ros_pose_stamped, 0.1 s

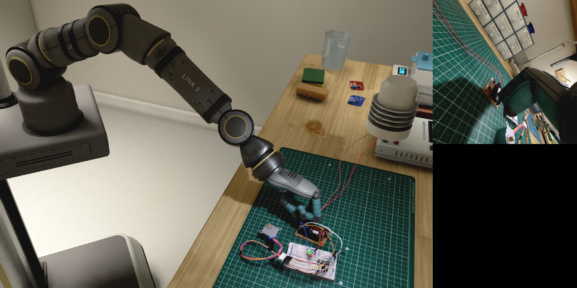R 459 -547 24, 3 -36 -93, 60 -74 30, 0, tips 18 37 68, 14 40 105, 5 37 63. Camera 117 -951 559, 31 76 -58, 93 -38 0
pose: {position: {x: 0.4588, y: -0.5474, z: 0.0240}, orientation: {x: 0.931, y: 0.316, z: -0.046, w: 0.179}}
gripper: {position: 0.0000}
thumb: {thumb_x: 0.0179, thumb_y: 0.0371, thumb_z: 0.0676}
index: {index_x: 0.0144, index_y: 0.0403, index_z: 0.1045}
middle: {middle_x: 0.0051, middle_y: 0.0367, middle_z: 0.0626}

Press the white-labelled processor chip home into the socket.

pose: {position: {x: 0.4561, y: -0.5473, z: 0.0169}, orientation: {x: 0.932, y: 0.315, z: -0.048, w: 0.175}}
thumb: {thumb_x: 0.0179, thumb_y: 0.0368, thumb_z: 0.0676}
index: {index_x: 0.0141, index_y: 0.0379, index_z: 0.1041}
middle: {middle_x: 0.0051, middle_y: 0.0368, middle_z: 0.0626}
